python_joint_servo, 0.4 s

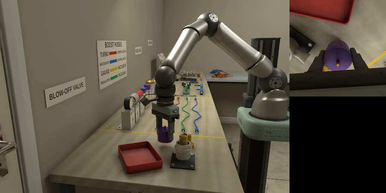R joints 93 46 49 102 -43 53 -161, 315 -444 52, 0 0 -100, -71 -71 0, 57. Torso joints 523. Base. Camera 1145 -349 400, -95 -20 -23, -20 98 -1
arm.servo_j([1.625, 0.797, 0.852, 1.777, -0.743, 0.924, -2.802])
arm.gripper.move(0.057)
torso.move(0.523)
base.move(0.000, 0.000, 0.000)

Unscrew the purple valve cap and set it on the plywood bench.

arm.servo_j([1.598, 0.837, 0.809, 1.786, -0.784, 0.871, -2.773])
arm.gripper.move(0.046)
